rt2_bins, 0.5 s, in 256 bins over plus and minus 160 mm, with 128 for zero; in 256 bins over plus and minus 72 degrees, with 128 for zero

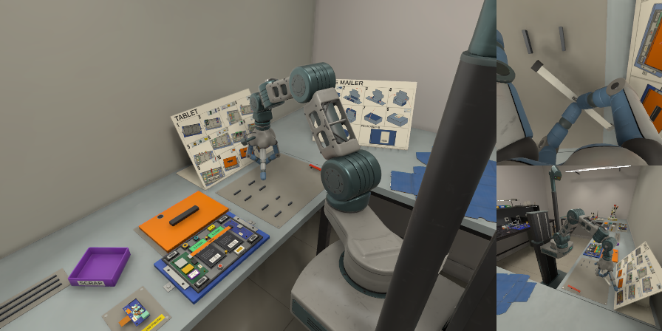R 634 -158 864, 1 0 -100, 75 -66 1, 160, tips 0 -127 135, 8 0 142, 0 131 131, -8 0 143. Base. Camera -138 514 1473, 68 -52 -52, -63 -78 -4

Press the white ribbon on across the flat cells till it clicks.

0 71 216 128 129 128 193 0 128 128 128 128 128 128 128 128 128 128 128 128 128 128 128
